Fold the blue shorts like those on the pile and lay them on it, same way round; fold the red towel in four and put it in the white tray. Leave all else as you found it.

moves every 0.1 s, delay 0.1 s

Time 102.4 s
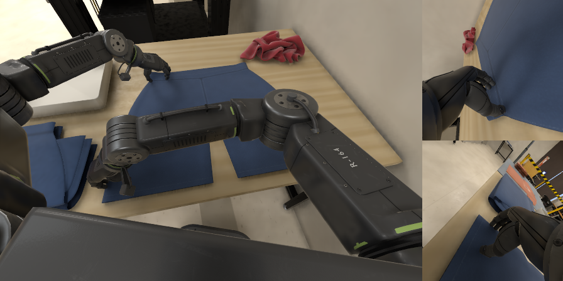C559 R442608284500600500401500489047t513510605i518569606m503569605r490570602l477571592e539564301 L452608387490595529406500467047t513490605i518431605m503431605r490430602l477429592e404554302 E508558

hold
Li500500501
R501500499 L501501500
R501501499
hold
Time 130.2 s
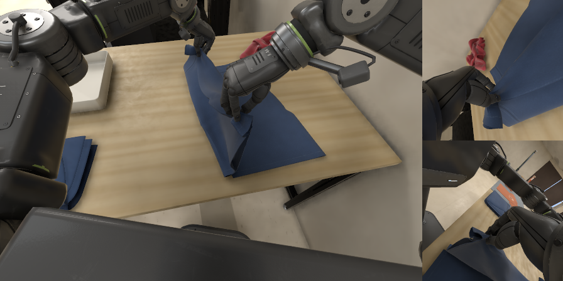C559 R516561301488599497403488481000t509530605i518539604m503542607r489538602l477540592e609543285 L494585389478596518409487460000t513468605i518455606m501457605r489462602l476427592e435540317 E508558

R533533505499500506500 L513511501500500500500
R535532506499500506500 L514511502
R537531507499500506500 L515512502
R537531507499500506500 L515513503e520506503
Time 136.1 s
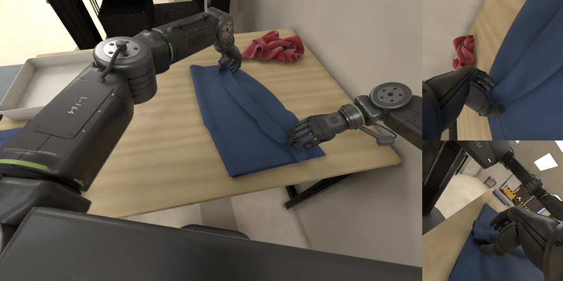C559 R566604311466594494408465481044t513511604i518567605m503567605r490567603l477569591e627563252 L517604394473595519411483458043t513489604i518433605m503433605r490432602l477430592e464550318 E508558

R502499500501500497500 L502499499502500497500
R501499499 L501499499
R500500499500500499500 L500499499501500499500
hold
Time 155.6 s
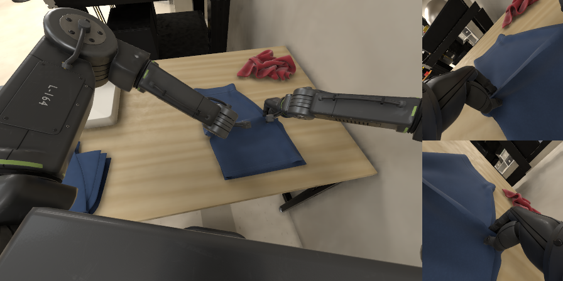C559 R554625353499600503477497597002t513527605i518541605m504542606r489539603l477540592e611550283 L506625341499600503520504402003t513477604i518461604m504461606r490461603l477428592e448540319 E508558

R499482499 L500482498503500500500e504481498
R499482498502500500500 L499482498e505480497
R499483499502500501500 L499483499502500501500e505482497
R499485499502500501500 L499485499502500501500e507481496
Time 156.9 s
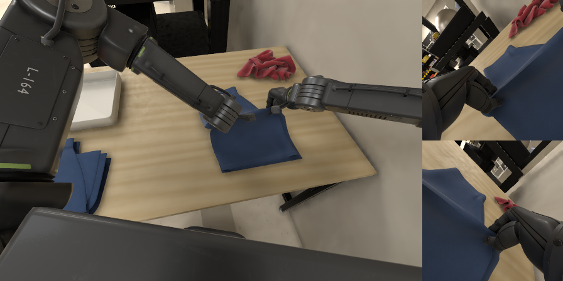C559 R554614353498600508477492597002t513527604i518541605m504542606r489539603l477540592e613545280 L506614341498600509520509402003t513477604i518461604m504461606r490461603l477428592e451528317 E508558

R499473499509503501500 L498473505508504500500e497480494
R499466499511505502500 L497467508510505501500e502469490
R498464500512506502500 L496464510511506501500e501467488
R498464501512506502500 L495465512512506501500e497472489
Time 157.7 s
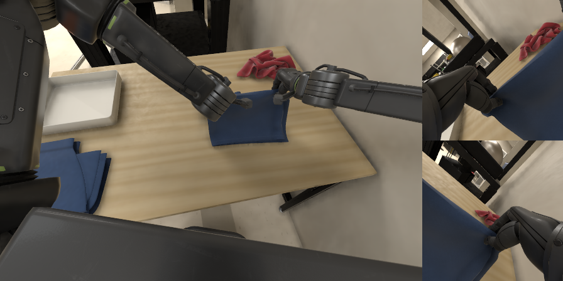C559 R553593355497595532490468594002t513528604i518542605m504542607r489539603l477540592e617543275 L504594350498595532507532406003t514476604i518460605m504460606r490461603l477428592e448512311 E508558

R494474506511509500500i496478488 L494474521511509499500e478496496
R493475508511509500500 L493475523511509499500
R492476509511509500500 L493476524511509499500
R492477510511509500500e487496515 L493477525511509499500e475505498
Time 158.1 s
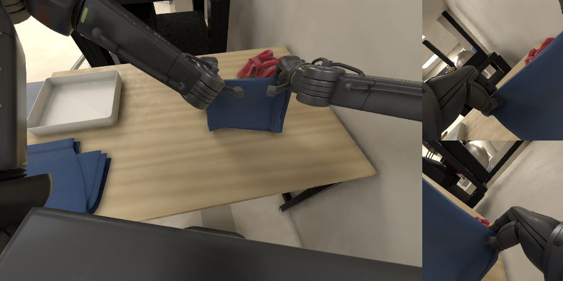C559 R551584358501590544500456590002t512528604i518542605m504542607r489539603l477540592e616543277 L503585358503590544497544410003t514476604i518460605m503460606r490461603l477428592e442510309 E508558

R492480510510509500500 L493480525510509499500e473512500
R492483510509508499500m501485492 L493483524509508499500t503465483e472518502
R493487508507506499500 L493487521508506499500e477518502
R495491506506505499500 L494491516506504499500e483515502
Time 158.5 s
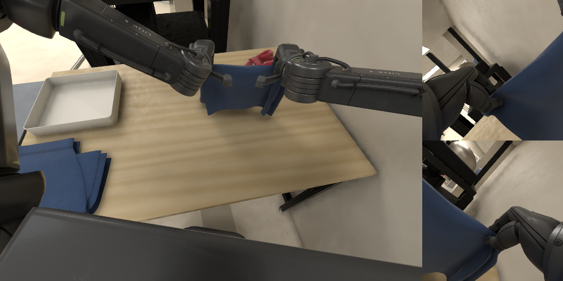C559 R549578362506584554509446584002t512528604i518542605m503542607r489539603l477540592e611542282 L501578367508584553488554416003t514476604i518460605m503460606r490461603l477428592e433512308 E508558

R498494503504503500500t506537480 L497494509504503500500e489509501
hold
hold
hold
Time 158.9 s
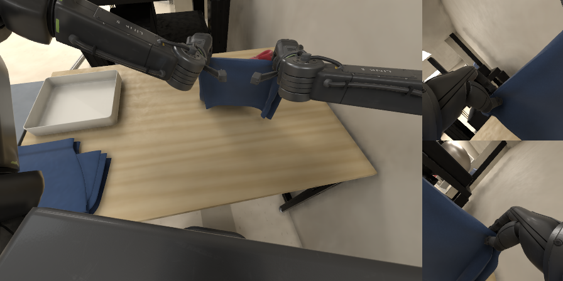C559 R548576364508582557511443581002t512528604i518542605m503542607r489539603l477540592e609542284 L500576370510582556485557419003t514475604i518460605m503460606r490461603l477428592e428516309 E508558

hold
hold
hold
L501499499
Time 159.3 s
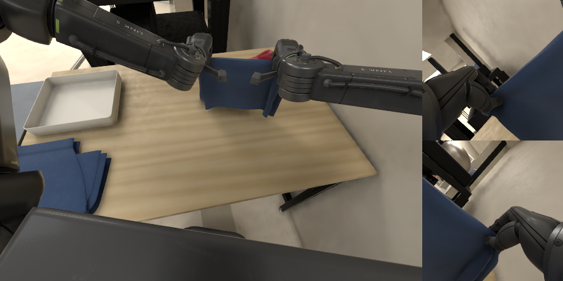C559 R548576364508582557511442581002t512528604i518542605m503542607r489539603l477540592e609542284 L500576370510582556485557419003t514475604i518460605m503460606r490461603l477428592e428516309 E508558

hold
L501499499500500499500
hold
R499499499
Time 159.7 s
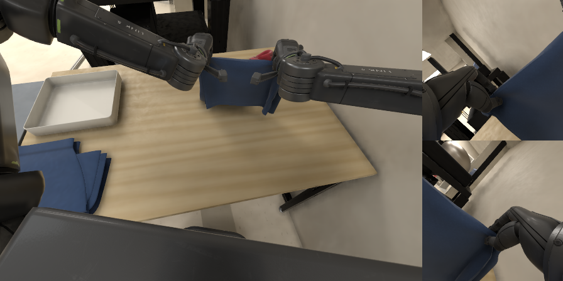C559 R548576364508582557511442581002t512528604i518542605m503542607r489539603l477540592e609542284 L500576371510582556486557419003t514475604i518460605m503460606r490461603l477428592e428516309 E508558

hold
hold
hold
hold
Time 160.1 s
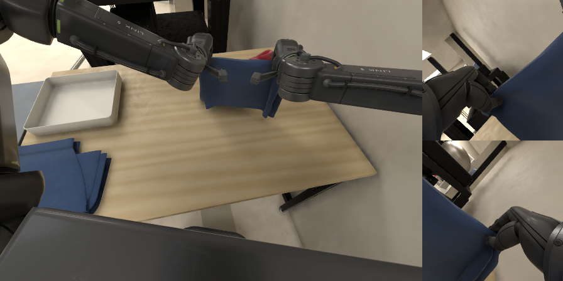C559 R548576364508582557511442581002t512528604i518542605m503542607r489539603l477540592e609542284 L500576371511582556486557419003t514475604i518460605m503460606r490461603l477428592e428516309 E508558

R500497498 L499496498
R500491498e500492500 L499490498e501492500
R500482498e500484500 L499482498e501484501
R499473499e499476501 L500473499e501476501
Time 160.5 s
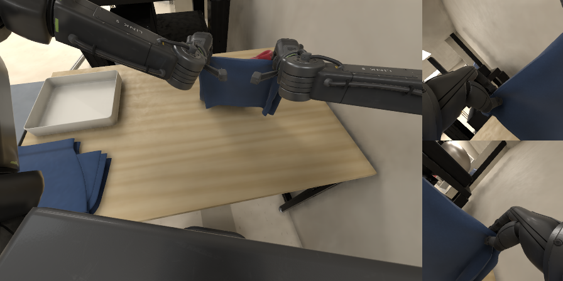C559 R548576364508582557511442581002t512528604i518542605m503542607r489539603l477540592e609542284 L500576370511582556486557419003t514475604i518460605m503460606r490461603l477428592e428517308 E508558

R499467499e499472500 L500467499e500472500
R499467499e499471500 L500467499e500471499
R500470498e500473500 L499470499e500473500
R500471498e500473500 L499472498e501474500
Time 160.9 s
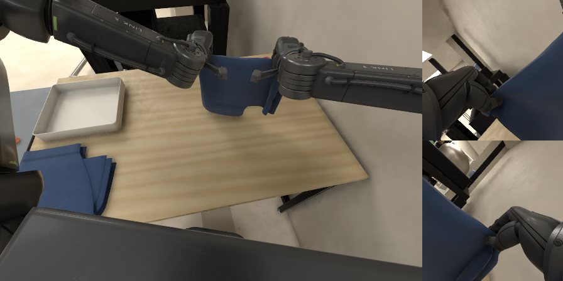C559 R548574364508582557511443581002t512528604i518542605m503542607r489539603l477540592e609541284 L500574371511582556486557419003t514475604i518460605m503460606r490461603l477428592e428515308 E508558

R500474499e500475501 L499474498e501476501
R500474499e499475501 L500474498e501476501
R499476499e499476501 L500475499e502476502
R499480498e499477501 L500479499e503478503
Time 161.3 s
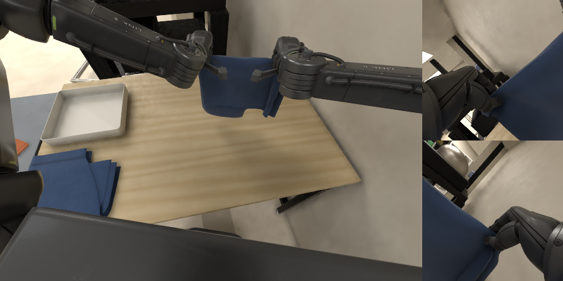C559 R548574364508582557511443581002t512528604i518542605m503542607r489539603l477540592e609542284 L500575370511582556486557419003t514475604i518460605m503460606r490461603l477428592e428516308 E508558

R500487498
hold
R500498499
hold
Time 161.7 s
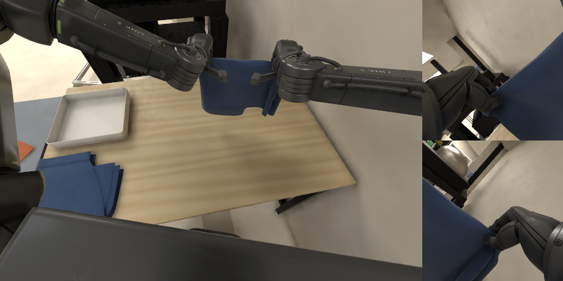C559 R548576364508582557511443581002t512528604i518542605m503542607r489539603l477540592e609542284 L500576370511582556486557419003t514475604i518460605m503460606r490461603l477428592e428516309 E508558

hold
hold
hold
hold
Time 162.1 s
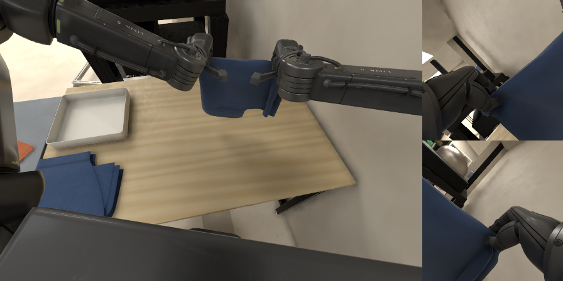C559 R548576364508582557511442581002t512528604i518542605m503542607r489539603l477540592e609542284 L500576370511582556486557419003t514475604i518460605m503460606r490461603l477428592e428516309 E508558

hold
hold
hold
hold
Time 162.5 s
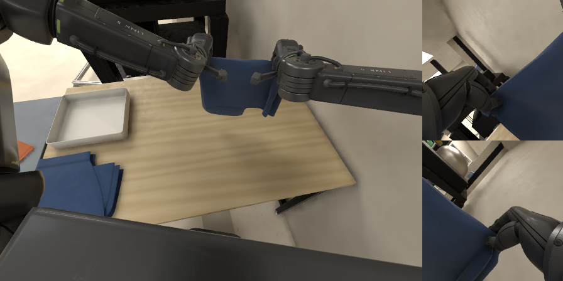C559 R548576364508582557511442581002t512528604i518542605m503542607r489539603l477540592e609542284 L500576370511582556486557419003t514475604i518460605m503460606r490461603l477428592e428516309 E508558

hold
hold
hold
hold
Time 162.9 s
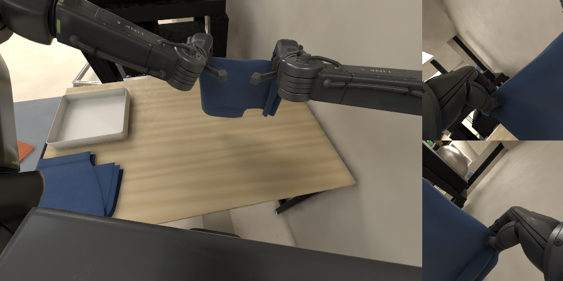C559 R548576364508582557511442581002t512528604i518542605m503542607r489539603l477540592e609542284 L500576370511582556486557419003t514475604i518460605m503460606r490461603l477428592e428516309 E508558

hold
hold
hold
hold
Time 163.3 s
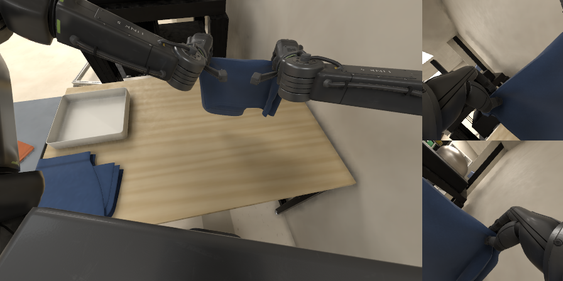C559 R548576364508582557511442581002t512528604i518542605m503542607r489539603l477540592e609542284 L500576370511582556486557419003t514475604i518460605m503460606r490461603l477428592e428516309 E508558

hold
hold
hold
hold
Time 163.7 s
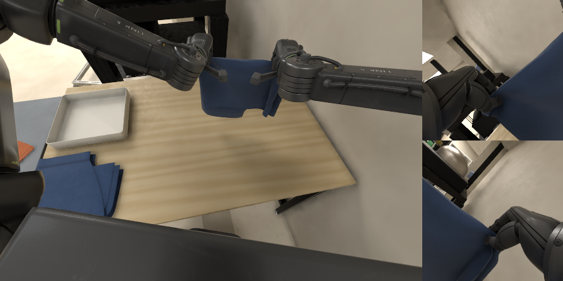C559 R548576364508582557511442581002t512528604i518542605m503542607r489539603l477540592e609542284 L500576370511582556486557419003t514475604i518460605m503460606r490461603l477428592e428516309 E508558

hold
hold
hold
hold
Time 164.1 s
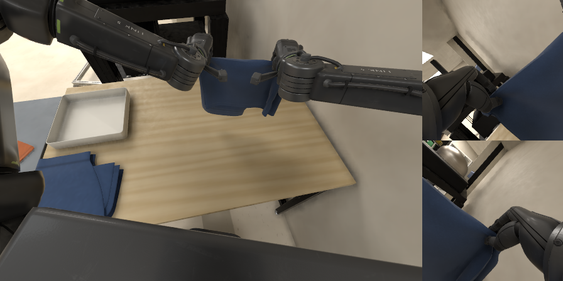C559 R548576364508582557511442581002t512528604i518542605m503542607r489539603l477540592e609542284 L500576370511582556486557419003t514475604i518460605m503460606r490461603l477428592e428516309 E508558

hold
hold
hold
hold
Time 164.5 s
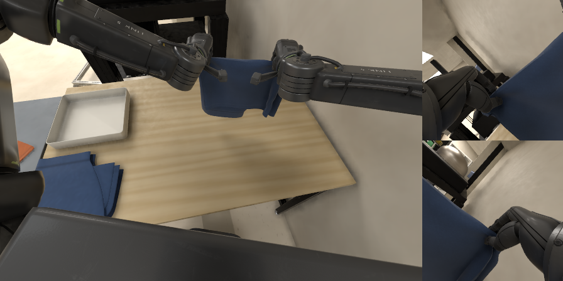C559 R548576364508582557511442581002t512528604i518542605m503542607r489539603l477540592e609542284 L500576370511582556486557419003t514475604i518460605m503460606r490461603l477428592e428516309 E508558

hold
hold
hold
hold
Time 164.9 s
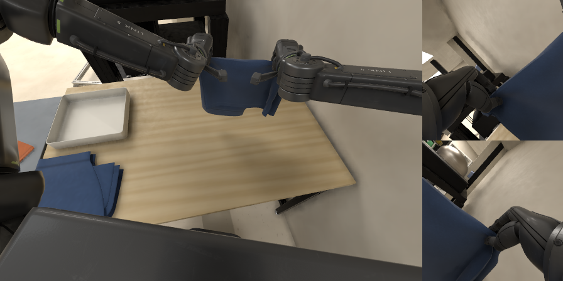C559 R548576364508582557511442581002t512528604i518542605m503542607r489539603l477540592e609542284 L500576370511582556486557419003t514475604i518460605m503460606r490461603l477428592e428516309 E508558

hold
hold
hold
hold
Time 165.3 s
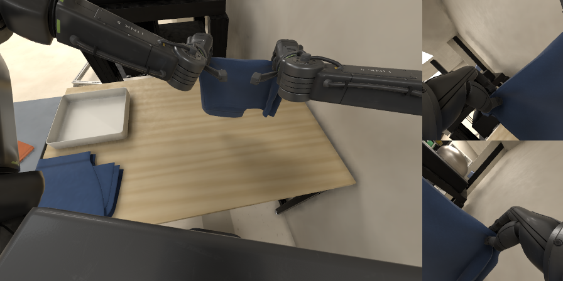C559 R548576364508582557511442581002t512528604i518542605m503542607r489539603l477540592e609542284 L500576370511582556486557419003t514475604i518460605m503460606r490461603l477428592e428516309 E508558

hold
hold
hold
hold
B498502501
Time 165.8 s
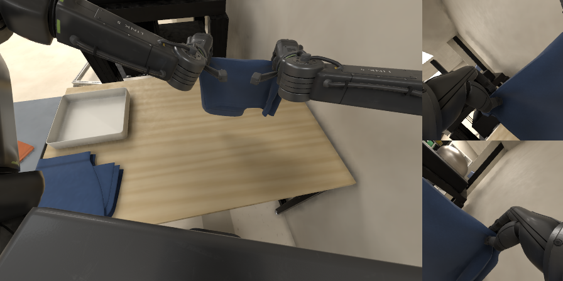C559 R548576364508582557511442581002t512528604i518542605m503542607r489539603l477540592e609542284 L500576370511582556486557419003t514475604i518460605m503460606r490461603l477428592e428516309 E508558

B495508504
L498498498 B491516508
B486524511
B481530514
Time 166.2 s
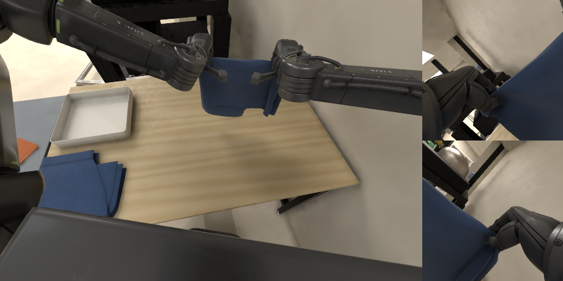C559 R548576363508582557511443581002t512528604i518542605m503542607r489539603l477540592e607542284 L500576370510582556486557419003t514475604i518460605m503460606r490461603l477428592e426516308 E508558

B477536517
B473542520
B470547522
B468551524
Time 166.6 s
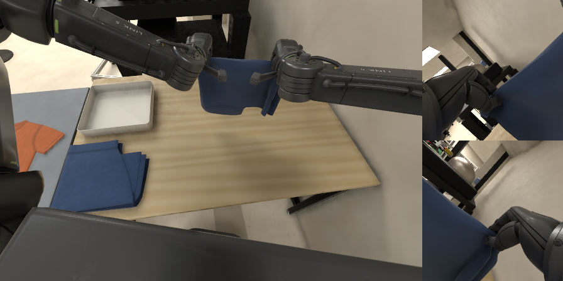C559 R548576363508582557511443581002t512528604i518542605m503542607r489539603l477540592e608542284 L500576370510582556486557419003t514475604i518460605m503460607r490461603l477428592e427516308 E508558

B466554526
B464557528
B463558528
B463558528
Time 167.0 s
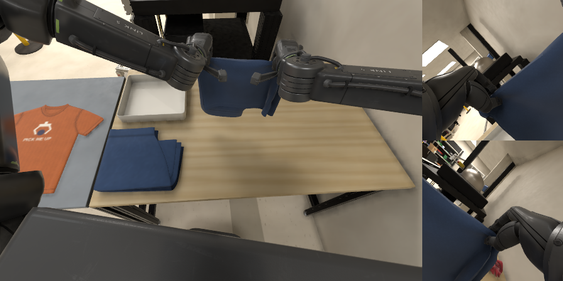C559 R548576363508582557511443581002t512528604i518542605m503542607r489539603l477540592e609542284 L500576370511582556486557419003t514475604i518459605m503460607r490461603l477428592e428516308 E508558

B463557528
B464556527
B466554525
B468550524
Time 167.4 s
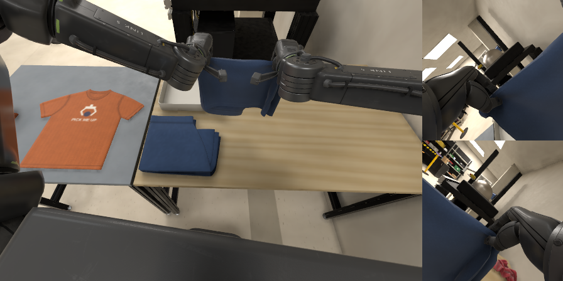C559 R548576364508582557511442581002t512528604i518542605m503542607r489539603l477540592e609542284 L500576370511582556486557419003t514475604i518460605m503460607r490461603l477428592e429516309 E508558

B471546522
B474541519
B478535517
B482528514
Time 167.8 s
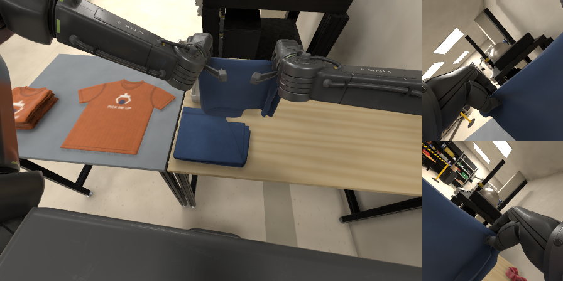C559 R548576364508582557511442581002t512528604i518542605m503542607r489539603l477540592e610542284 L500576371511582556486557419003t514475604i518460605m503460607r490461603l477428592e429516309 E508558

B487521510
B491514507
B496507503
hold
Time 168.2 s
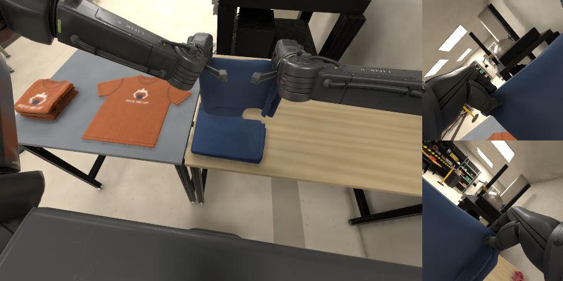C559 R549576364508582557511442581002t513528604i518542605m503542607r489539603l477540592e610542285 L501576371511582556486557419003t514475604i518460605m503460607r490461603l477428592e430516309 E508558

hold
hold
hold
hold
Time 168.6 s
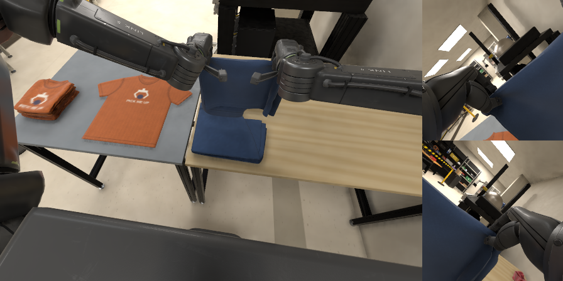C559 R548576364508582557511443581002t513528604i518542605m503542607r489539603l477540592e608542284 L500576371510582556486557419003t514475604i518460605m503460607r490461603l477428592e428516308 E508558

hold
hold
hold
hold
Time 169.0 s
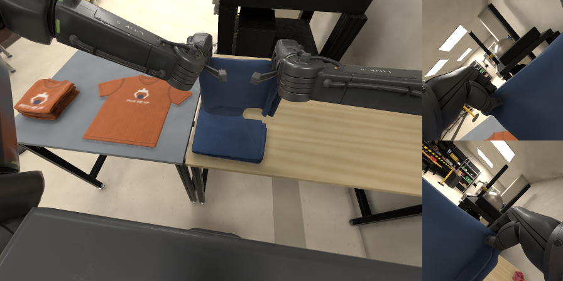C559 R548576364508582557511442581002t513528604i518542605m503542607r489539603l477540592e609542284 L500576370511582556486557419003t514475604i518460605m503460607r490461603l477428592e428516309 E508558

hold
hold
hold
hold
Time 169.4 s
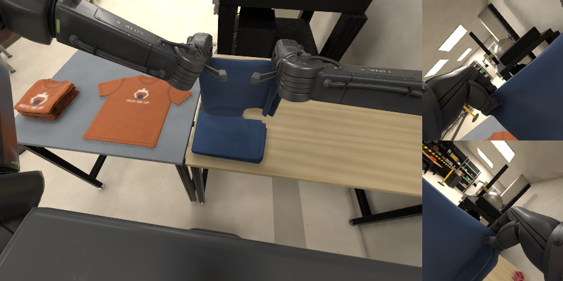C559 R548576364508582557511442581002t513528604i518542605m503542607r489539603l477540592e609542284 L500576370511582556486557419003t514475604i518460605m503460607r490461603l477428592e428516309 E508558

hold
hold
hold
hold
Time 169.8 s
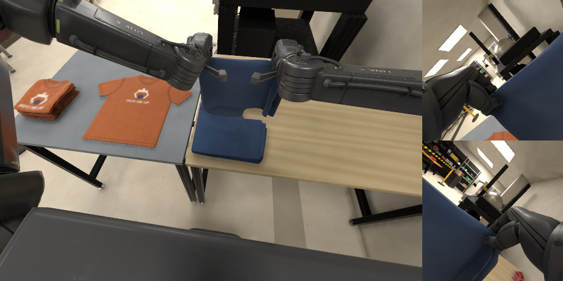C559 R548576364508582557511442581002t513528604i518542605m503542607r489539603l477540592e609542284 L500576370511582556486557419003t514475604i518460605m503460607r490461603l477428592e428516309 E508558

hold
hold
hold
hold
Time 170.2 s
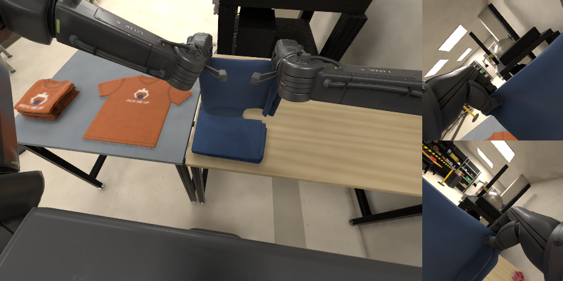C559 R548576364508582557511442581002t513528604i518542605m503542607r489539603l477540592e609542284 L500576370511582556486557419003t514475604i518460605m503460607r490461603l477428592e428516309 E508558

hold
hold
hold
hold
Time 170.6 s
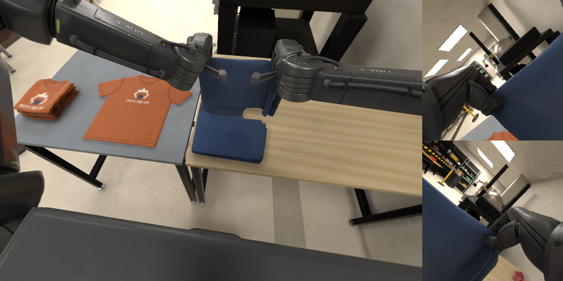C559 R548576364508582557511442581002t513528604i518542605m503542607r489539603l477540592e609542284 L500576370511582556486557419003t514475604i518460605m503460607r490461603l477428592e428516309 E508558

hold
hold
R501499504 L501499504
R502499510 L502499510e501509504
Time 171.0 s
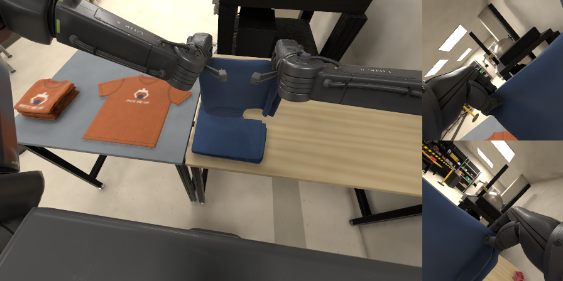C559 R548576364508582557511442581002t513528604i518542605m503542607r489539603l477540592e609542284 L500576371511582556486557419003t514475604i518460605m503460607r490461603l477428592e428516309 E508558

R504500518 L503500517e500516507
R505500523 L503500522e500521508
R505501525 L504501525e502522509
R505501525 L504502525
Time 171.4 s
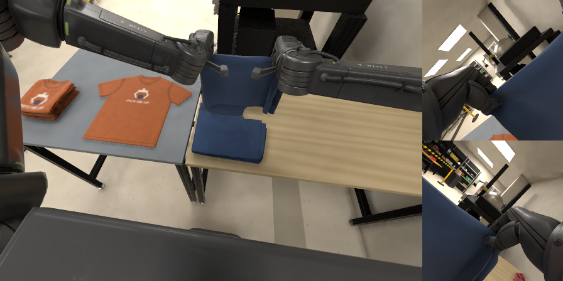C559 R550576371508582557511443581002t513528604i518542605m503542607r489539603l477540592e607542286 L501576377510582556486557419003t514475604i518460605m503460607r490461603l477428592e428522311 E508558

R505502524 L504502524501500500500
R506503524 L504502523
R506504524500500500500 L505504523500500501500
R506506524499500500500 L505506524
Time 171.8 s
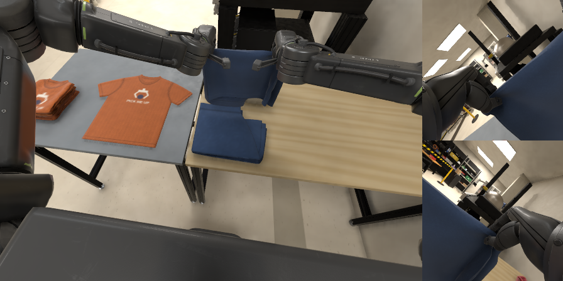C559 R551578378508582557511443581002t513528604i518542605m503542607r489539603l477540592e605543288 L503578385510582556486557419003t514475604i518460605m503460607r490461603l477428592e430525313 E508558

R506510525498500501500e488503509 L506510525499500500500
R506513525 L506512525498500500500
R506516523498500500500 L506516523498500500500e522512507
R505517519498500500500 L505517519498500500500
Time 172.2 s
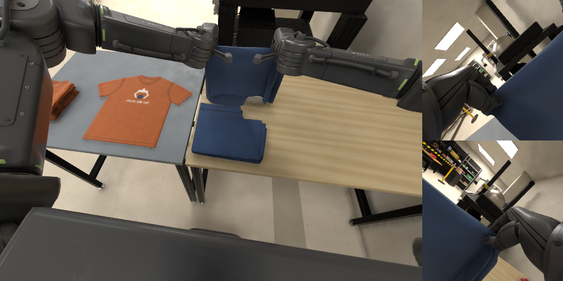C559 R553581388507583555512445582002t513528604i518542605m503542607r489539603l477540592e601545291 L505581394510583554485555418003t514475604i518460605m503460607r490461603l477428592e436529315 E508558

R503519512498500500500 L503519512498499500500
R502520505498500500500 L501520505498499500500
R500521497498500500500 L499522497498500500500
R499523491498500500500 L499523491498500501500
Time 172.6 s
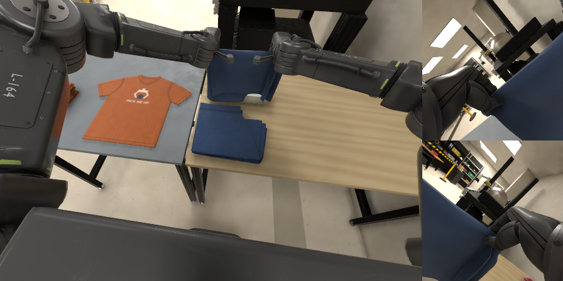C559 R555589393507585552512447584002t513528604i518542605m503542607r489539603l477540592e597549293 L506589399509585552486553416003t514475604i518460605m503460607r490461603l477428592e441534317 E508558

R498524487498500501500e501510499 L498524487498500501500
R497524485498500501500 L498524485498500500500
R497523484 L497524484e499510501
R496523483 L496522483e498510501
